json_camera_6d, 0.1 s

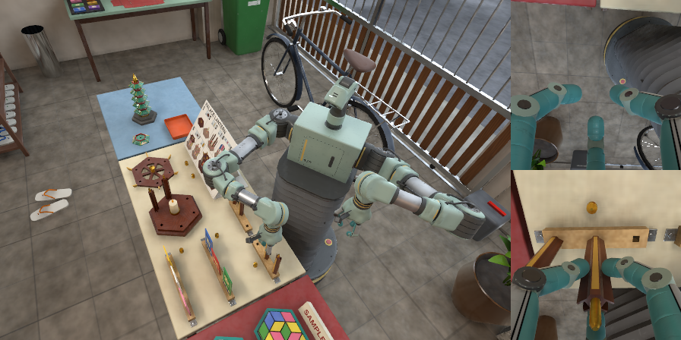R 49 300 1214, -7 65 76, 5 -76 65, 15, tips 0 -16 146, 14 8 147, -13 7 147. L 331 202 1097, -7 65 76, -88 -40 26, 33, tips 0 24 147, 21 -12 147, -21 -12 147. Base. Camera 1241, 7 -65 -76
{"right": {"position": [0.049, 0.300, 1.214], "rotation": [-0.997, -0.079, -0.021, 0.047, -0.757, 0.652], "gripper": 0.015, "thumb": [0.000, -0.016, 0.146], "index": [0.014, 0.008, 0.147], "middle": [-0.013, 0.007, 0.147]}, "left": {"position": [0.331, 0.202, 1.097], "rotation": [-0.471, 0.646, -0.600, -0.879, -0.399, 0.261], "gripper": 0.033, "thumb": [0.000, 0.024, 0.147], "index": [0.021, -0.012, 0.147], "middle": [-0.021, -0.012, 0.147]}, "base": [0.000, 0.000, 0.000]}

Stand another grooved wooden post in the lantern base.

{"right": {"position": [0.050, 0.300, 1.214], "rotation": [-0.997, -0.079, -0.021, 0.047, -0.757, 0.651], "gripper": 0.000, "thumb": [0.000, -0.012, 0.147], "index": [0.012, 0.007, 0.147], "middle": [-0.012, 0.006, 0.147]}, "left": {"position": [0.330, 0.203, 1.097], "rotation": [-0.471, 0.647, -0.600, -0.879, -0.399, 0.261], "gripper": 0.032, "thumb": [0.000, 0.024, 0.147], "index": [0.021, -0.012, 0.147], "middle": [-0.021, -0.012, 0.147]}, "base": [0.000, 0.000, 0.000]}
